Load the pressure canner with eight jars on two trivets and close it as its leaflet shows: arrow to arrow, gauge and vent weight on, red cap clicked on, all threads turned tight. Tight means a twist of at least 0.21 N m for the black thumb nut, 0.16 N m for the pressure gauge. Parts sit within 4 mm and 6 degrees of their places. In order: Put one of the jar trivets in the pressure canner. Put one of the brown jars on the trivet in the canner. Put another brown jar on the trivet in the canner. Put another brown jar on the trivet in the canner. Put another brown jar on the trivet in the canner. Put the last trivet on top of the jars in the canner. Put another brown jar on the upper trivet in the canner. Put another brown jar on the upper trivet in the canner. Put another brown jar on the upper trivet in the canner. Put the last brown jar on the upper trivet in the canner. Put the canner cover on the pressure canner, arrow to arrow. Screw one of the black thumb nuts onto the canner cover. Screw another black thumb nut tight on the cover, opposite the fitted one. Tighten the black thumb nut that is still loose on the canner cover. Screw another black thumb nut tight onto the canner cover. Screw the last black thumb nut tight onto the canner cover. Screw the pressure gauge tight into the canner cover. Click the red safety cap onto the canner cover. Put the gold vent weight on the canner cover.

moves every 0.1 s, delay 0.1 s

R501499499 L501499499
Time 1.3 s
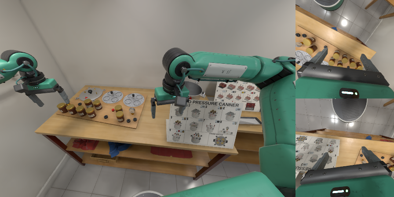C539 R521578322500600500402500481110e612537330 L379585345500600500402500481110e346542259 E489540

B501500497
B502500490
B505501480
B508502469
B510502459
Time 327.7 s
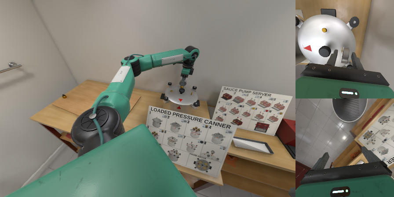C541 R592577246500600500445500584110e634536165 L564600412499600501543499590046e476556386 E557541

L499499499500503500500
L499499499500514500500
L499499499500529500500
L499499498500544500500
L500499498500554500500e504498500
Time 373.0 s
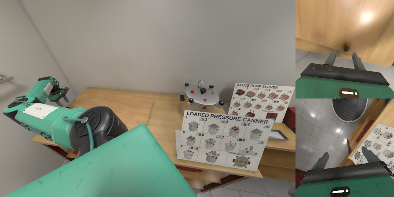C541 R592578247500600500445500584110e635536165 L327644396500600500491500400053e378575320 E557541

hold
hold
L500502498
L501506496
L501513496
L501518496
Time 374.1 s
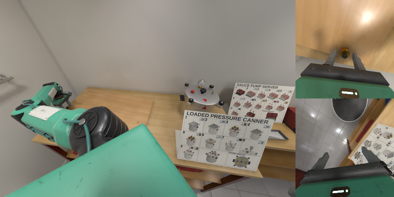C541 R592578247500600500445500584110e635536165 L328656395500600500491500400053e379581321 E557541

hold
L500499499
L500499499500500500460
L500499499500500500460
L500499498500500500460
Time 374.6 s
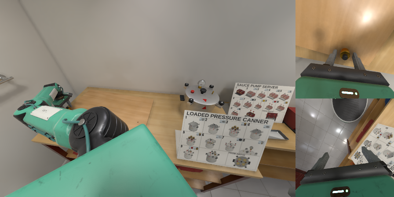C541 R592578247500600500445500584110e635536165 L328657396500600500491500400033e379581321 E557541

L500499498500500500490
L500499499500500500490
L499499499500500500490
hold
hold
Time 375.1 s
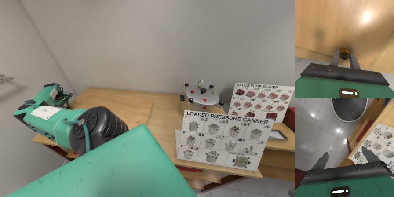C541 R592578247500600500445500584110e635536165 L328657395500600500491500400032e380581321 E557541

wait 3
L501493499
L504486499e497498493
L515480498e493494482
L529476497e490492474
L543477497
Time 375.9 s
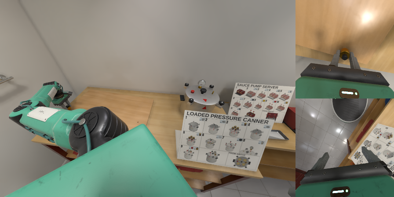C541 R593577246500600500445500584110e635536164 L332651395499600500491500400032e377579314 E557541

L552481498
L556484498
L556484499e496496486
L556484499e498500489
L556484498
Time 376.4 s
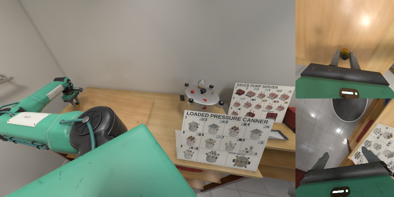C541 R592578247500600500445500584110e635536165 L359642395499600500491500400032e373576304 E557541

L556484498
L555484498e500498502
L555484498e501501505
L556484498e501499507
L556484498e502497512
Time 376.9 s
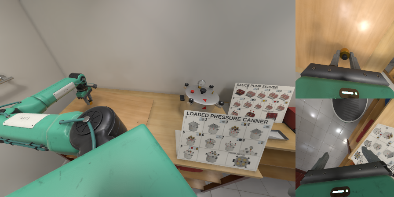C541 R592578247500600500445500584110e635536165 L388634395499600500491500400032e373574304 E557541

L556483498e503497516
L556483499e504498519
L555484499e505498522
L555484498e507499525
L555484498e508500527
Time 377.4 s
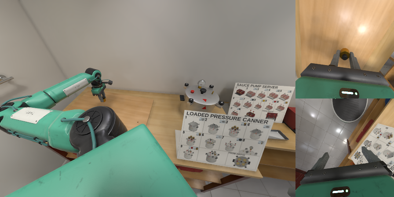C541 R592578247500600500445500584110e634536165 L421626395499600500491500400032e375573314 E557541

L555484498e510496531
L554484498e512496533
L554483497e515495536
L555484497e518495538
L555484498e521494540
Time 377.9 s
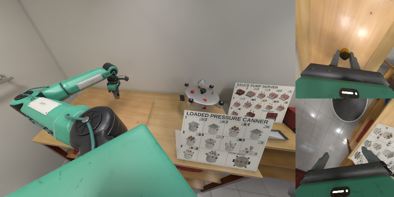C541 R592577247500600500445500584110e634536165 L450617395499600500491500400032e382571332 E557541

L554484498e523492540
L554484498e528491542
L554483498e530491541
L555483498
L554484498
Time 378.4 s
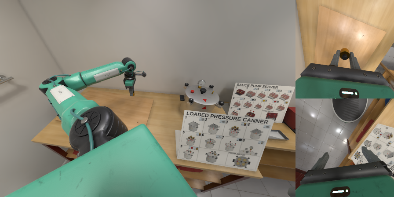C541 R592578246500600500445500584110e634536165 L476611395499600500491500400032e397566354 E557541

L554484498
L555483497
L555483498500500499500
L554484498
L554484498
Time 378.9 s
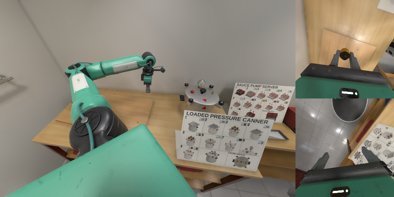C541 R592578246500600500445500584110e634536165 L505603395500600500491500400032e419557372 E557541

L554484497500500500500
L555483498
L555483498e554483518
L554484498e554481514
L554483498e552481510
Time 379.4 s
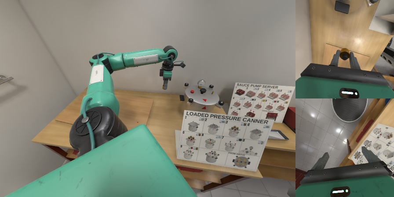C541 R592578246500600500445500584110e634536164 L534595395499600500491500400032e446548382 E557541

L555484498
L555486498
L555488497
L556490498
L556493498
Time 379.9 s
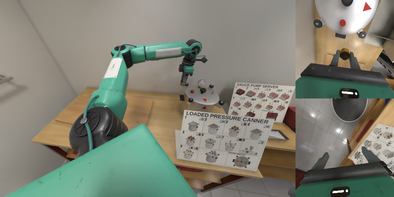C541 R592577246500600500445500584110e634535165 L564588395499600500492500400032e475541384 E557541

L556495498
L556497498
L556500498
L556503498e562500479
L553508499e559501475
